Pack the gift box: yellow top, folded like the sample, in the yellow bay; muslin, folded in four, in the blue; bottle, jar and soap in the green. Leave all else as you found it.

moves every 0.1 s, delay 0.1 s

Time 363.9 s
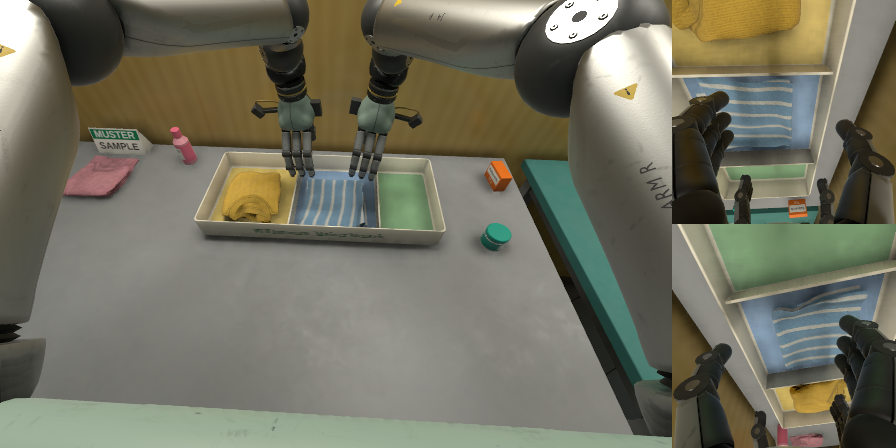C552 R520606389487599500481497402106t500437646i523560647m500560647r477560647e556523316 L482606390510599503517495598106t500563646i523440647m500440647r477440647e439518320 E503552

R515496492499509499500t500506500i500496500m500492500r500496500 L485494499503508503500t500494500i500511500m500511500r500511500
R516495491499509499500t500506499i500496499m500497499r500496499 L484494498504508503500t500494500i500505500m500510500r500510500e490498499
R516494490499510499500t500502500i500500499m500501500r500500499 L481494498504509503500t500493499i500505500m500504500r500504500e486500499
R517494490499511498500t500503500i500495500m500497500r500495500 L481493498504509504500t500492499i500504500m500504500r500504500e487499498
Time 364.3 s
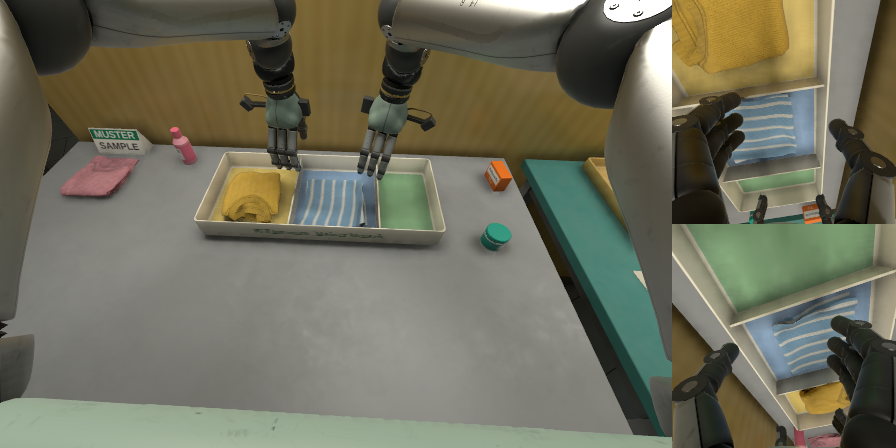C552 R527605386489599500467497406093t500443646i523554646m500554647r477554646e565520315 L474604390507600507530491595088t500556646i523449647m500451647r477451647e433515319 E503552

R518494490498511498500t500498499i500498500m500499500r500498500 L480492499504510504500t500498500i500501500m500501500r500500499
R520494489498512498500t500502499m500498499 L479492499504511504500t500496500i500504500m500506500r500505500
R521494489499513498500t500503500i500498500m500499500r500498500 L478493498505511505500t500501500i500501500m500501500r500501500e484498496
R523494488499514498500t500513500i500494500m500494500r500494500 L477492498505511505500t500497500i500502500e481499495
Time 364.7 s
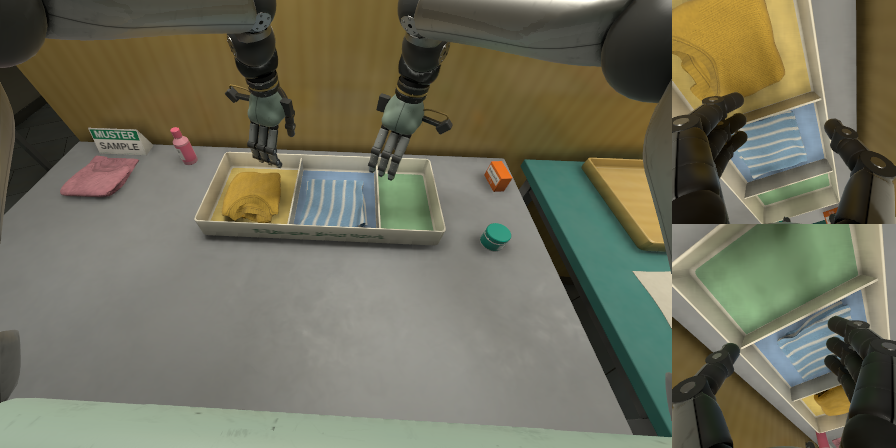C552 R535603382491600500450496413090t500444645i523552646m500552646r477552646e573518313 L465601390502599514545487588080t500552645i523453647m500454647r477454647e425513316 E503552

R523495487499514498500t500502500i500501500m500500501r500501500 L475492499505512505500t500495500i500502500m500501500r500502500
R524497485499514498500i500502500m500501500r500502500e520495493 L472492500505513505500t500487500i500507500m500506500r500506500
R525499484499514499500e521493491 L470494501505513505500t500498500i500499500m500499500r500499500e480501494
R526500483499515499500 L467495503505513506500i500498500m500498500r500498500e479504495
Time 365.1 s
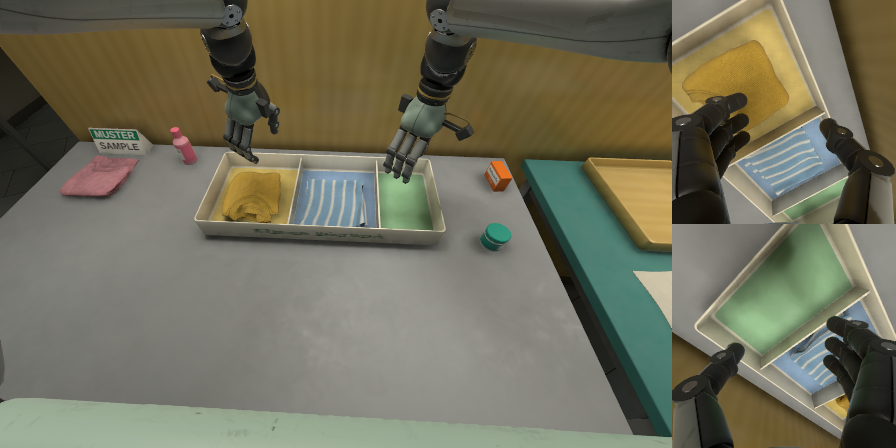C552 R546601376494600501433496426086t500447645i523551646m500552647r477551646e584515309 L453598391498598521562485577071t500545645i523456647m500456647r477456647e416511313 E503552

R526501483499516498500 L466498505505513506500e480505495
R527501483499516498500 L465498506505513506500e480507495
R527502483499515498500e521499490 L465498506504513506500e480507494
R526501483499514499500e518494488 L465498506504513506500e480508494
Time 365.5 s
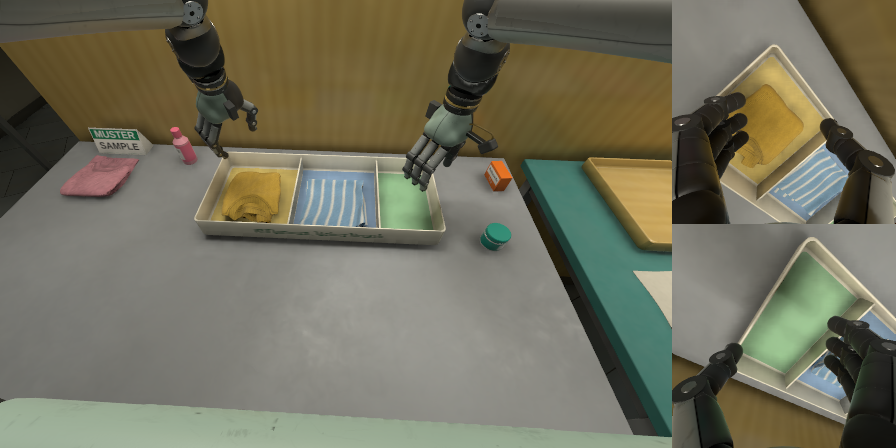C552 R557602369496600501417497444087t500446645i523552646m500552647r477552646e596515304 L438598394495596529577486562077t500548645i523453647m500454647r477454647e405513309 E503552

R525501483499514499500e517496489 L465498505505512506500e480509493
R524501484499514498500 L467498505505512506500
R524501485499514498500 L468498505504512506500
R523501485499513499500 L469499505504511505500e482511494
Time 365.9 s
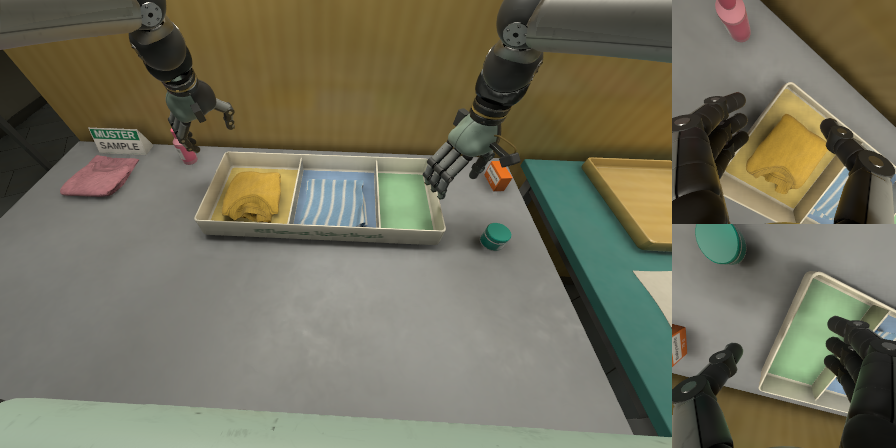C552 R568603363498600500407499463087t500446645i523552646m500552647r477552646e605514299 L423597397493593536589490545077t500548645i523453647m500454647r477454647e397515305 E503552

R522502485500512499500 L470501506503510504500e484513495
R522503485500512499500 L471504507502508504500e490511497
R522505485499511499500 L473505508502506504500e493513500
R522506486500510499500 L475506508502504504500e494513501
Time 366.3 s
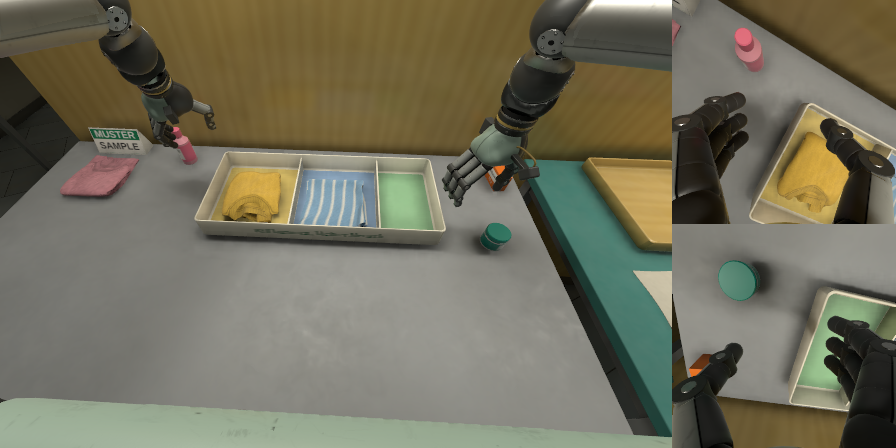C552 R578605356499600500402499481087t500446645i523552646m500552647r477552646e613515293 L411599401492591540594494533077t500548645i523453647m500454647r477454647e390520303 E503552

R521507486500510500500 L476506508501503503500
R521507485500510500500 L477505507501503503500
R520508486500509500500 L479505506501504503500
R519507487500508500500 L480505506501504503500
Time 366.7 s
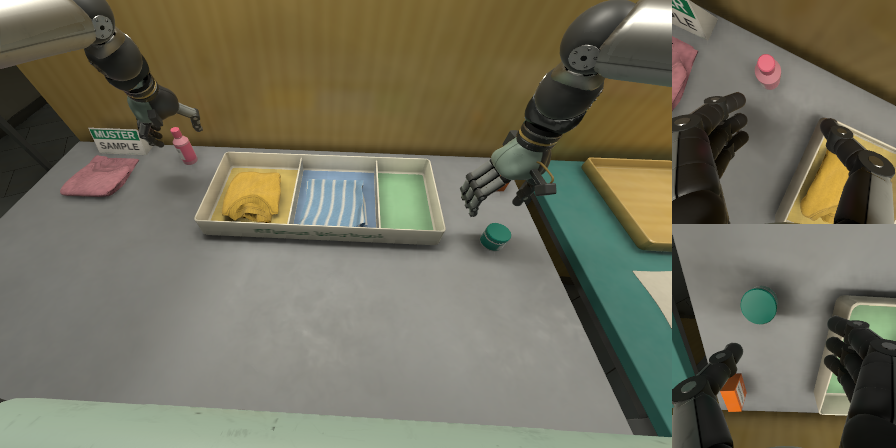C552 R587608351499600500400499495087t500446645i523552646m500552647r477552646e621519287 L400602405490590542596497528077t500548645i523453647m500454647r477454647e388523303 E503552

R518506487500508500500 L481505506501503502500
R517505488500508500500 L482505506501503502500
R513504491500505500500 L486503504501502502500
R506502495 L493501501
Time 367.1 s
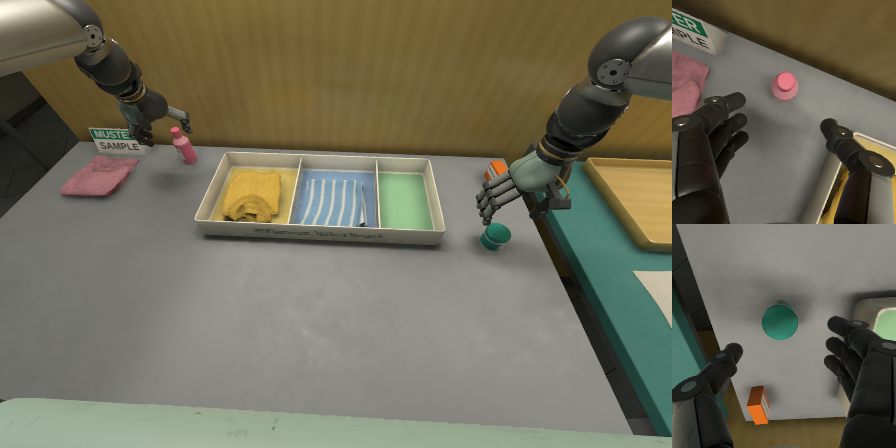C552 R594611346499600500400499506088t500446645i523552646m500552647r477552646e626522282 L393604408489589543597500523077t500548645i523453647m500454647r477454647e388525303 E503552

hold
L500499499
hold
hold
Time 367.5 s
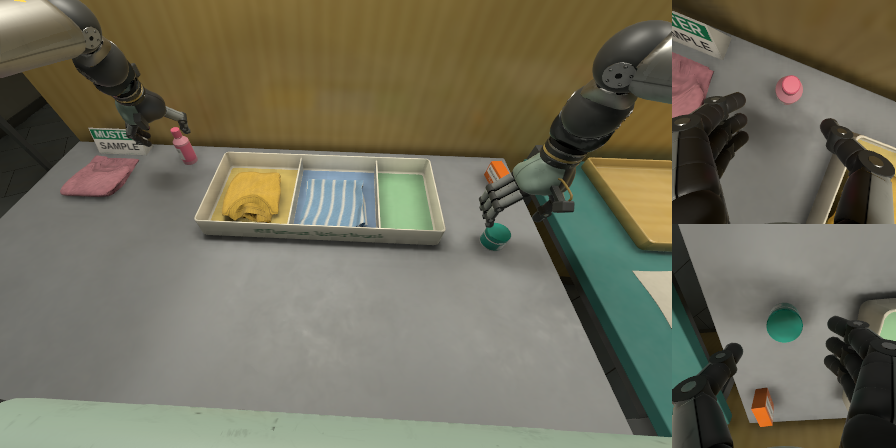C552 R594611346499600500400499506088t500446645i523552646m500552647r477552646e627522282 L392604408489589544597500524077t500548645i523453647m500454647r477454647e388525303 E503552

R500499499500501500500
R500499500 L501498499
R499499501
hold
R500499499
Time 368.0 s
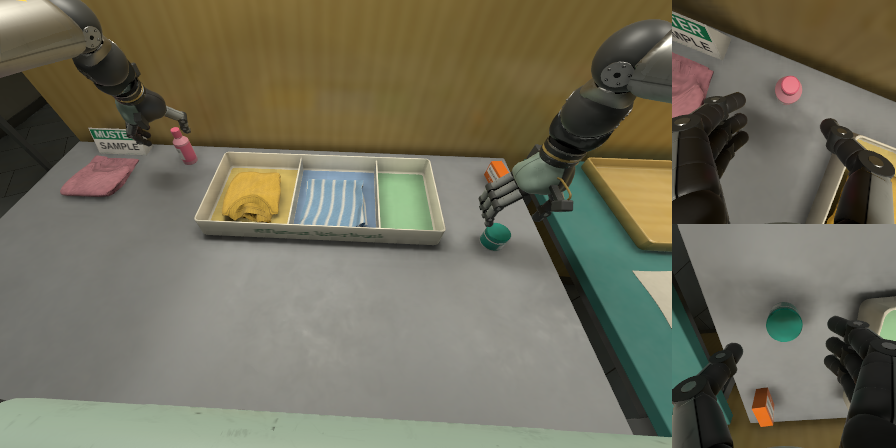C552 R594611347499600500400499507088t500446645i523552646m500552647r477552646e626522282 L393604408489589544597500524077t500548645i523453647m500454647r477454647e388525303 E503552

L501499499
Rt500503500i500498500m500498500r500498500 Lt500498500i500502500m500501500r500502500
R501503498t500506500i500495500m500495500r500495500 L500503501t500495500i500505500m500505500r500505500
R500507498i500495500r500495500 L500508504
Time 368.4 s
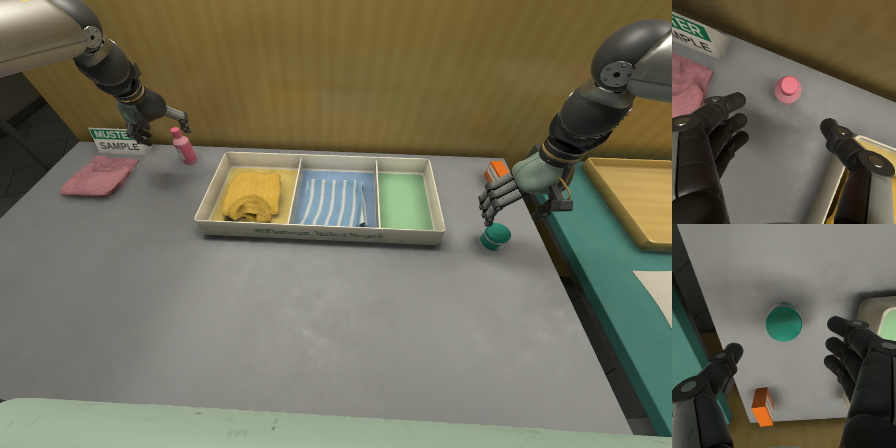C552 R594612346499600500400499507084t500449645i523550646m500550647r477550646e626522282 L393604408489589544597500524074t500547645i523455647m500455647r477455647e389525304 E503552

R500511498500500499500i500495500m500495500r500495500e497501505 L500511506i500505500m500505500r500505500
R501512497i500496500m500496500r500496500 L500512508501501500500t500497500i500505500m500505500r500505500
R501514497 L499515508t500496500
R500516497t500502500m500498500 L499516508t500500499i500501500m500500499r500500499
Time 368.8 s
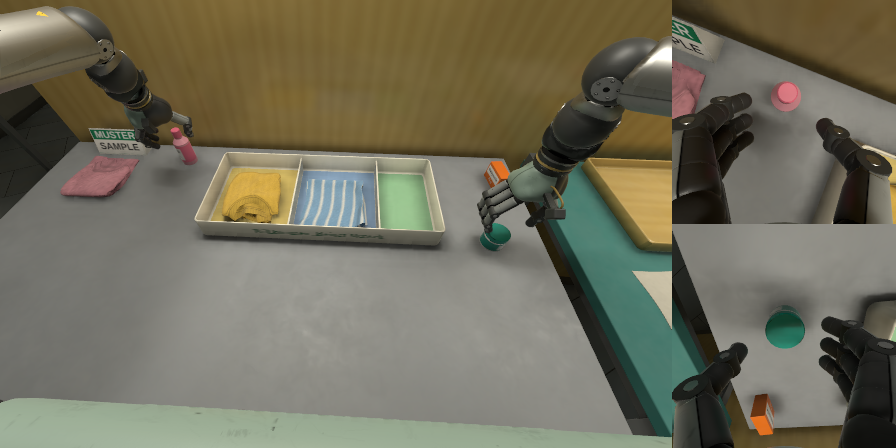C552 R594617346500600500400500507075t500452645i523545646m500545647r477545646e627524283 L393611412490589544597500523064t500543645i523461647m500461647r477461647e391529307 E503552

R500516498t500501500i500499500r500499500 L500517509t500495499i500503500m500503500r500503500
R500516498t500506500i500496500m500496500r500496500 L499518509t500499500i500501500m500501500r500501500
R500514498t500501500i500499500m500499500r500499500 L499516508t500497500i500502500m500502500r500502500
R500512498t500503500i500498500m500498500r500498500 L498514506t500499500i500500499m500500501r500499500
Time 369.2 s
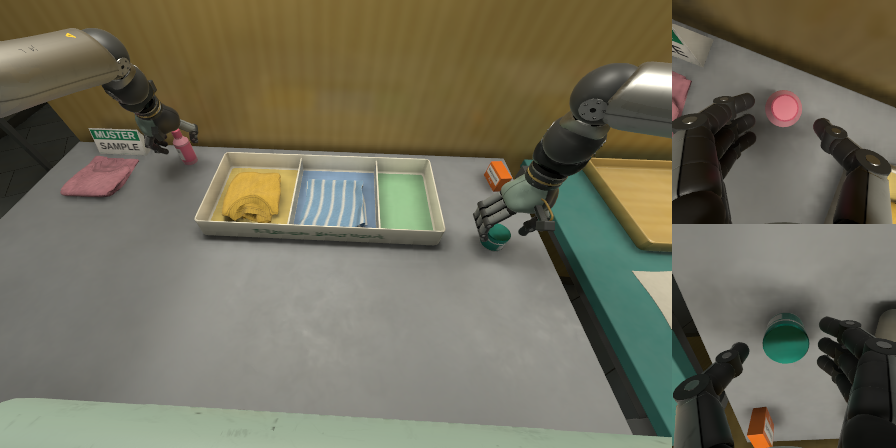C552 R594624345500600500400500507070t500455645i523543646m500543647r477543646e627527284 L392619416490589544597500523061t500540645i523462647m500462646r477462646e395534311 E503552

R500511499t500499500i500501500m500501500r500501500 L499511505i500499500m500499500
R500509499 L499509503i500499500m500499500
L499505501m500500499
Rr500501500
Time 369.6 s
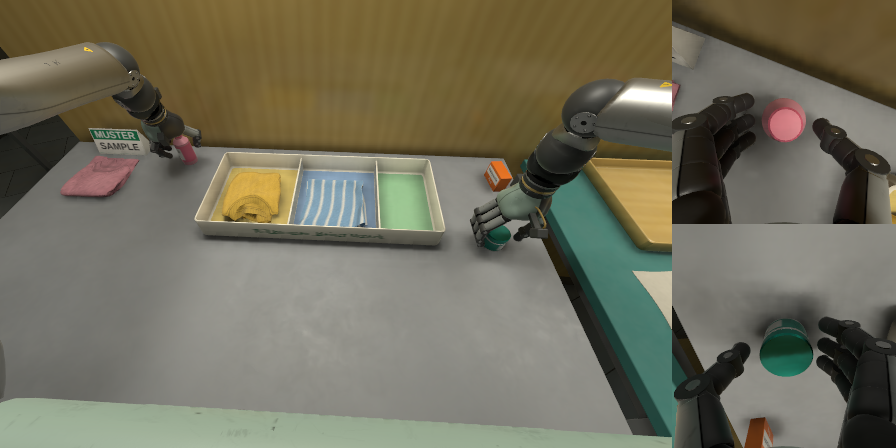C552 R594629345500600500400500507071t500454645i523543646m500543647r477543646e627529285 L392623418490589544597500523060t500540645i523462646m500462647r477462646e397537313 E503552

R500499499
hold
Rt500502500i500498500m500498500r500498500 Lt500498500i500502500m500502500r500502500
Rt500505500i500495500m500495500r500495500 Lt500495500i500505500m500505500r500505500
hold
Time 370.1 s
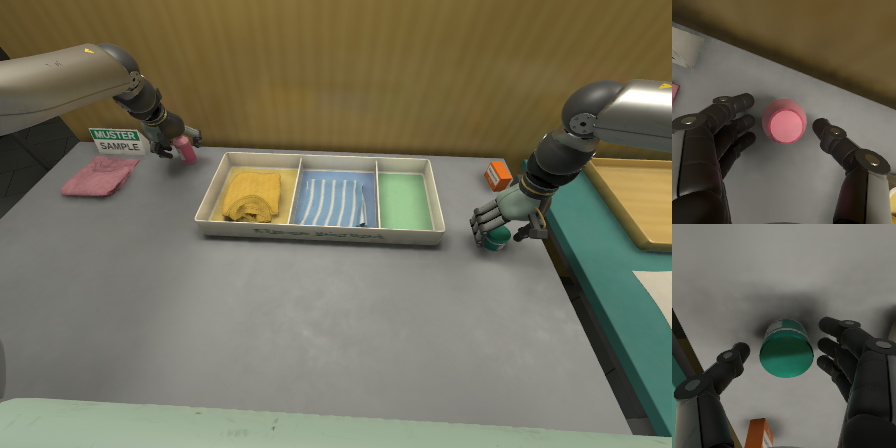C552 R594629345500600500400500507070t500455645i523543646m500543647r477543646e627529285 L392623418490589544597500523059t500539645i523462646m500463646r477462646e397537313 E503552

Rt500505500i500495500m500495500r500495500 Lt500495500i500505500m500505500r500505500
Rt500505500i500495500m500495500r500495500 Lt500495500i500505500m500504500r500505500
Rt500505500i500495500m500495500r500495500 Lt500495500i500505500m500504500r500505500
Rt500505500i500495500m500495500r500495500 Lt500495500i500505500m500504500r500505500
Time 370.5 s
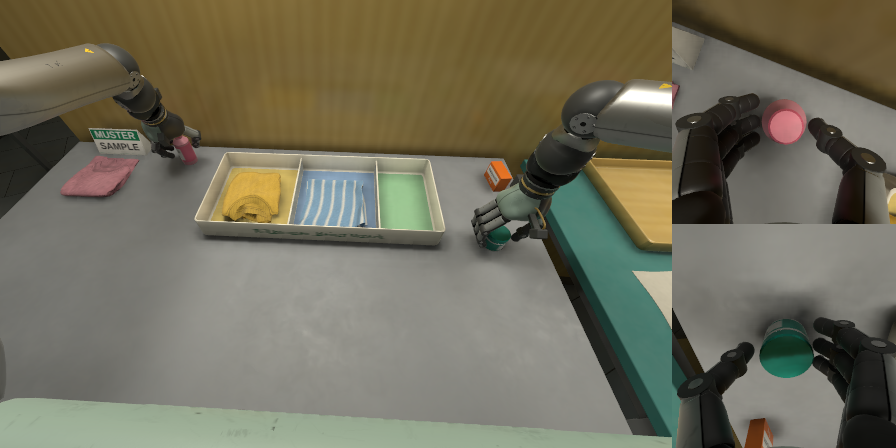C552 R594629345500600500400500507058t500460645i523536646m500537647r477537646e627529285 L392623418490589544597500523048t500534645i523468647m500468646r477468647e397537313 E503552

Rt500505500i500495500m500495500r500495500 Lt500495500i500505500m500504500r500505500
Rt500505500i500495500m500495500r500495500 Lt500495500i500505500m500504500r500505500
Rt500505500i500495500m500495500r500495500 Lt500495500i500505500m500504500r500505500
Rt500501500i500495500m500499500r500495500 Lt500498500i500505500m500504500r500505500
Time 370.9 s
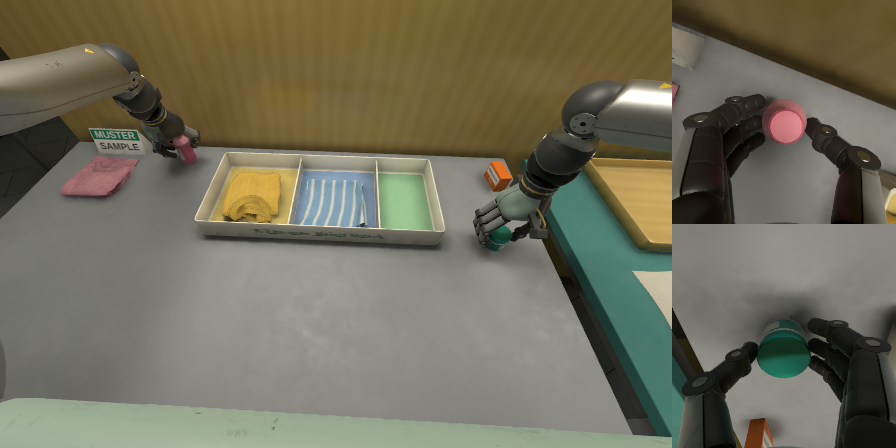C552 R594629345500600500400500507049t500465645i523531647m500532647r477531647e627529285 L392623418490589544597500523039t500529645i523474647m500472646r477474647e397537313 E503552

Ri500495500r500495500 Lt500501500i500505500m500499500r500505500
Ri500495500r500495500 L500499499t500501500i500505500r500505500
Ri500495500r500495500 Li500501500r500505500
R500499499i500495500r500495500 Li500499500r500505500
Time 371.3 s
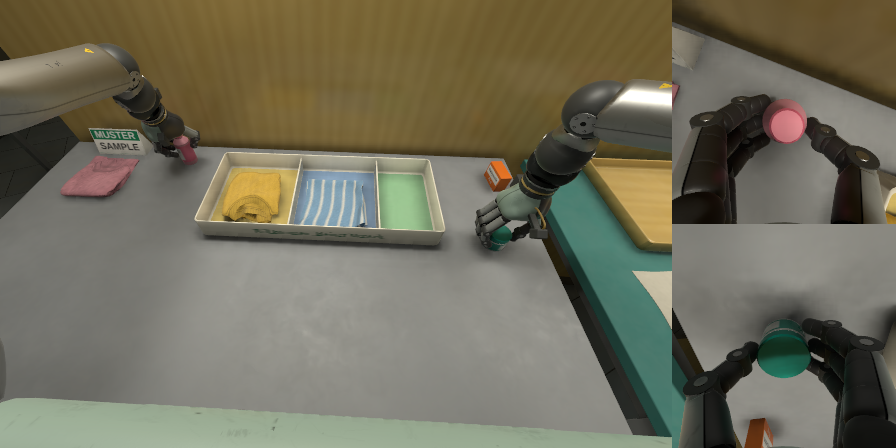C552 R594629345500600500400500507049t500465645i523525646m500532647r477526647e627529285 L392623419490589544597500523040t500529645i523478647m500472646r477480647e397537313 E503552

Ri500495500r500501500 Lr500505500
Ri500495500r500501500 Lr500505500
Ri500495500 Lr500505500
Ri500495500 Lr500505500
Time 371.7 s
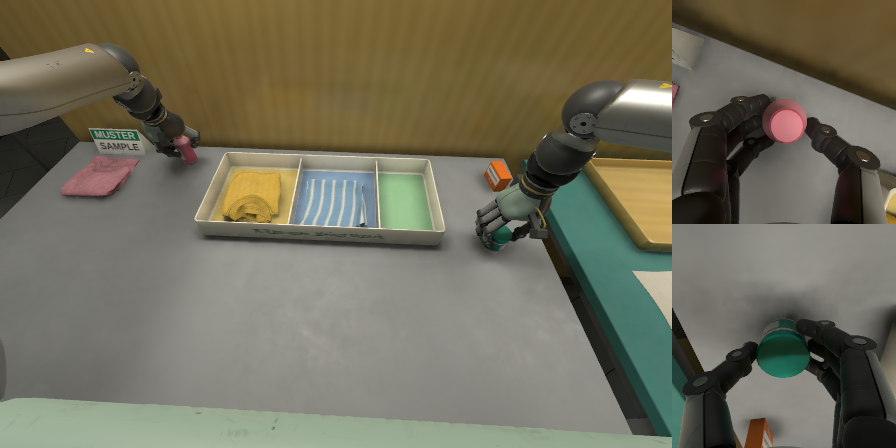C552 R594628345500600500400500507049t500465645i523520647m500532647r477526647e627529285 L392623419490589544597500523040t500529645i523477647m500471646r477486647e397537313 E503552

Rt500503500i500499500r500498500 Lr500505500
Rt500507499i500499499m500497499r500497499 Lt500498500i500501500r500501500
Rt500511498i500497499m500495499r500495499 Lt500495499i500503499m500502500r500500499
Ri500495498m500494499 Lt500493498i500504499m500503500r500501499
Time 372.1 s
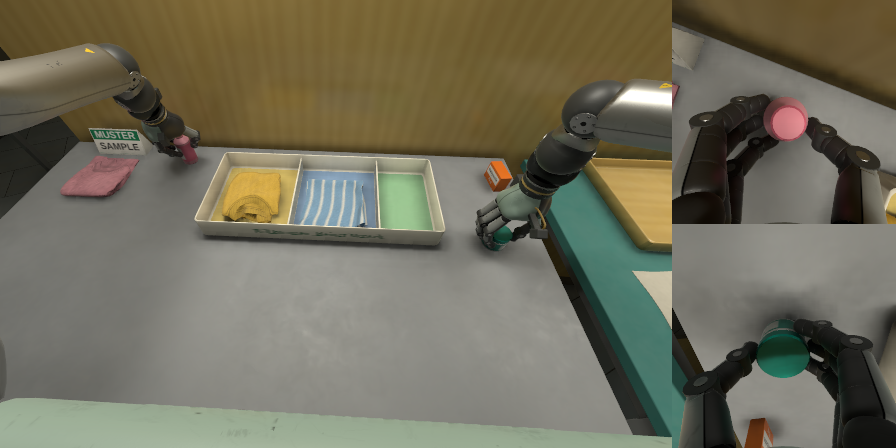C552 R594628345500600500400500507048t500466645i523519647m500531647r477525647e627529285 L392623419490589544597500523040t500529645i523477647m500471646r477489647e397537313 E503552

Rt500511498i500494498m500493499r500494499 Lt500495499i500503499m500502500r500501499
Lt500495499i500504499m500502500r500502499
Lt500494499
Rt500507498i500496499m500495499r500496499 Lr500502499
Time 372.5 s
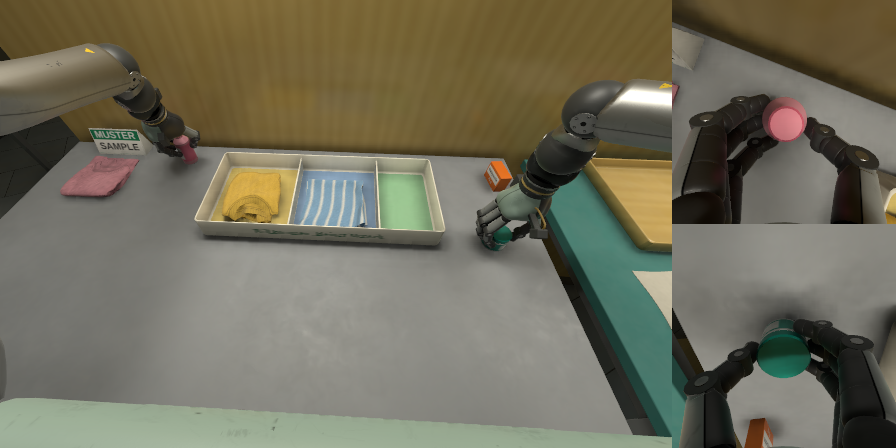C552 R594628345500600500400500507046t500467645i523518646m500531647r477524647e627529285 L392623419490589544597500523037t500527645i523477647m500473647r477489646e397537313 E503552

Lt500493498i500506498m500503499r500503499
Lm500504499
Rt500509498
Rt500510498r500495499 Lt500493498i500506499
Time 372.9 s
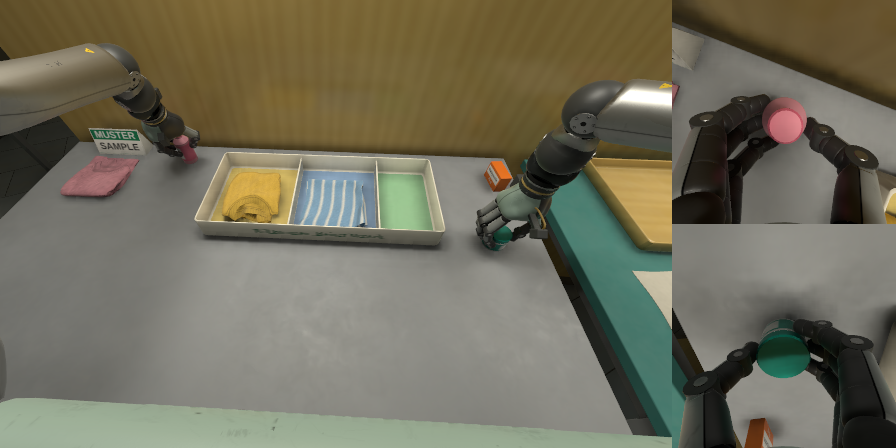C552 R594629345500600500400500507047t500466645i523518646m500531647r477524647e627529285 L392623419490589544597500523036t500527645i523478646m500473646r477490646e397537313 E503552

Rt500511498i500495499m500494499 Lr500502500
Lt500492498
Lm500504499
hold
